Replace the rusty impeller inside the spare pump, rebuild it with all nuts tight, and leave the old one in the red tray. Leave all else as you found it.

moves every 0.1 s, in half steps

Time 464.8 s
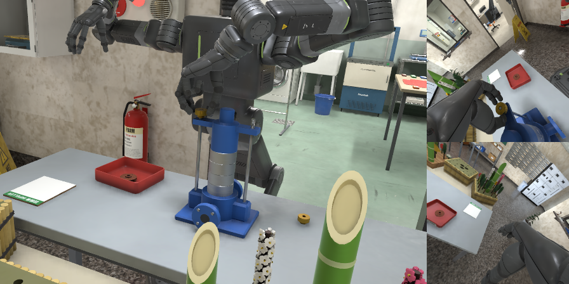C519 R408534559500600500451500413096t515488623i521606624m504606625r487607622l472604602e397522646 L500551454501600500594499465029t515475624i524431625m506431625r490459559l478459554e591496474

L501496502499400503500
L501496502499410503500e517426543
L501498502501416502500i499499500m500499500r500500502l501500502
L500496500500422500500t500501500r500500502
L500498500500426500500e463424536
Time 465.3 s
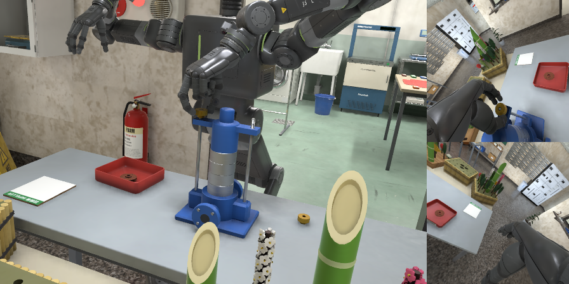C519 R408534559500600500451500413096t515488623i521606624m504606625r487607622l472604602e397522646 L500550454500600500589500545030t515476624i523430625m506430625r490459563l478459557e593478484

L500498500500430500500r500500502l500500501e464450522
L502500499500426500500l500500501e469478505
L503500497500416500500e467498489
L500500496500406500500r500501501l500501501e457516473
L500498496501394502500r500501501e443530460
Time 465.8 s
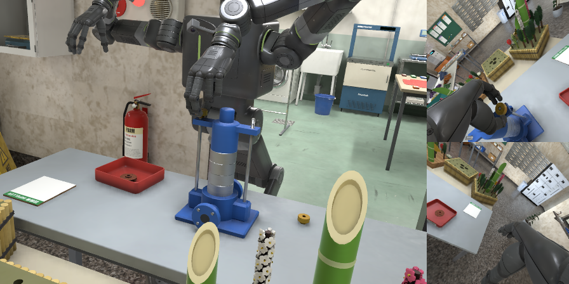C519 R408534559500600500451500413096t515488623i521606624m504606625r487607622l472604602e397522646 L500551454500600500540500592031t515476624i523430625m506430625r490459565l478460558e585472485

L501498497500386500500e422528458
L502498499500380500500r500500501l501500501
L502502499500378500500
L503502501500378500500e387490502
L503502501502380499500l500501501
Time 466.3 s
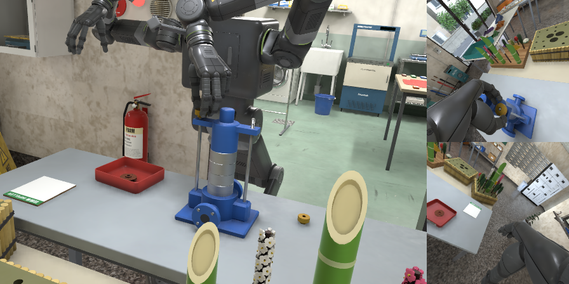C519 R408534559500600500451500413096t515488623i521606624m504606625r487607622l472604602e397522646 L501550454500600499444500583031t515476624i523430625m506430625r490459566l479460559e563475480

L503500501502380499500
L503502501502380499500e417514504
L504504500502378499500m500498501
L506504499500384500500e446524497
L504502498500422500500
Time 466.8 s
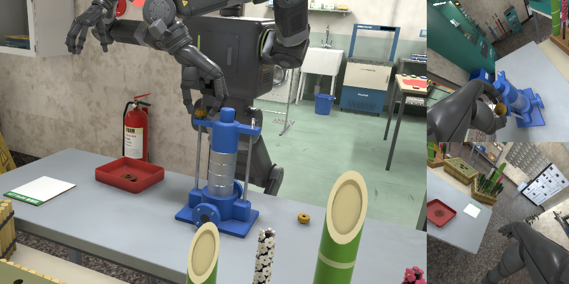C519 R408534559500600500451500413096t515488623i521606624m504606625r487607622l472604602e397522646 L501551454500600500400500498031t515476624i523430625m506430625r490460566l479461560e544479479

L502500499500464500500
hold
hold
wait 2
L502500499t500499500i500501500m500502500
Lt500496500i500504500m500505500
